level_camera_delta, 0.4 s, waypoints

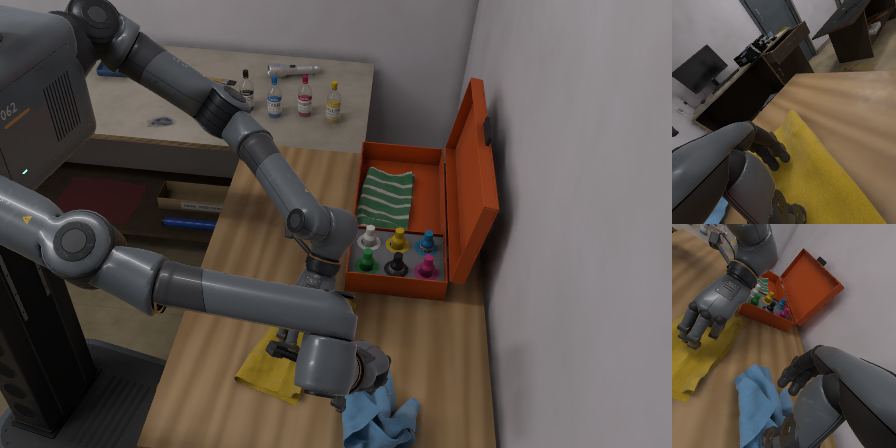R 64 888 585, 0 100 1, 61 -1 80, 51, tips 17 13 124, 27 80 125, 6 80 125, -13 40 67. L -32 998 783, -1 100 -2, 42 2 91, 54, tips 17 -12 123, 27 -82 125, 6 -82 125, -13 -40 66. Base. Camera 1027, 3 67 74, 100 -4 0

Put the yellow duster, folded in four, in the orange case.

R500501499500500500501t500500500i500500500m500500500r500501500 L501512500500500500499t500501500i500500500r500501500 B500500500
